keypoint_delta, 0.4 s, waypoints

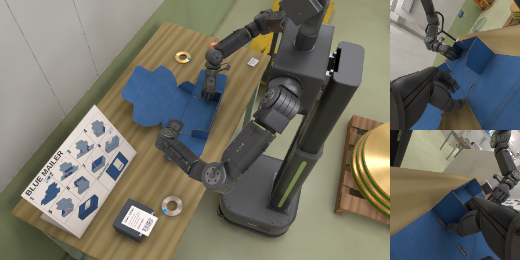R 82 1303 1052, -11 99 -4, -9 -5 -99, 0, tips 13 34 104, 19 44 106, 3 43 104, -10 35 101, -23 40 92. L -72 1264 827, -13 94 32, -47 23 -85, 22, tips 12 -22 105, 18 -56 105, 3 -56 105, -11 -58 102, -23 -59 92. Base. Camera 1328, 1 83 55, 100 -1 0

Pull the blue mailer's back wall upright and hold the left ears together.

R501503500499499501499499501t497524489i497484493m501489493r500499500l500500500 L497502500499500503503495510t500502500i500498500m500499500r500499500l500499500 B500500500
